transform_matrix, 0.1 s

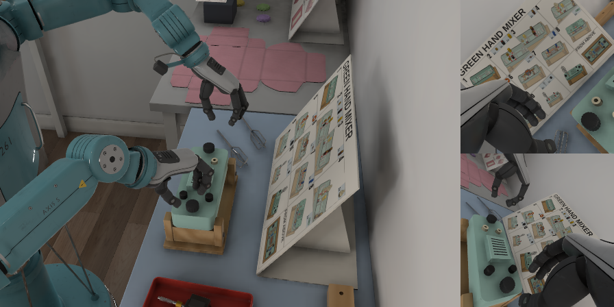R 532 -192 167, 17 12 -98, 82 54 21, 32, tips 15 23 124, 24 70 125, 7 70 125. L 597 60 153, 0 -3 -100, -96 28 -1, 32, tips 16 -23 124, 24 -71 126, 6 -70 125. Base. Camera 603 -784 768, 1 76 -65, 100 -2 -1
right matrix: -0.551 0.816 0.172 0.532 0.834 0.539 0.116 -0.192 0.002 0.208 -0.978 0.167; gripper: 0.032; thumb: 0.015 0.023 0.124; index: 0.024 0.070 0.125; middle: 0.007 0.070 0.125
left matrix: -0.280 -0.960 -0.002 0.597 -0.959 0.280 -0.034 0.060 0.034 -0.007 -0.999 0.153; gripper: 0.032; thumb: 0.016 -0.023 0.124; index: 0.024 -0.071 0.126; middle: 0.006 -0.070 0.125
base: 0.000 0.000 0.000

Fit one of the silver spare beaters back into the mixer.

right matrix: -0.580 0.795 0.176 0.531 0.815 0.566 0.125 -0.193 0.000 0.216 -0.976 0.168; thumb: 0.014 0.023 0.125
left matrix: -0.283 -0.959 -0.002 0.597 -0.959 0.283 -0.034 0.060 0.033 -0.008 -0.999 0.152; gripper: 0.033; thumb: 0.015 -0.023 0.124; middle: 0.006 -0.071 0.125
